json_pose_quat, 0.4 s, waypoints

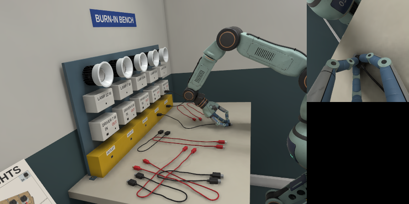R 326 -125 818, -72 -6 -69, 69 6 -72, 9, tips 0 -7 143, 15 4 144, -15 4 145. Base. Camera 194 1047 1298, 41 -87 -27, -91 -39 -13
{"arm": {"position": [0.326, -0.125, 0.818], "rotation": [0.264, -0.623, -0.678, 0.288], "gripper": 0.009, "thumb": [0.000, -0.007, 0.143], "index": [0.015, 0.004, 0.144], "middle": [-0.015, 0.004, 0.145]}, "base": [0.000, 0.000, 0.000]}

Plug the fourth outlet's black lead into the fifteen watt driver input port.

{"arm": {"position": [0.326, -0.125, 0.865], "rotation": [0.263, -0.623, -0.678, 0.287], "gripper": 0.010, "thumb": [0.000, 0.006, 0.135], "index": [-0.014, -0.008, 0.124], "middle": [0.015, -0.008, 0.125]}}
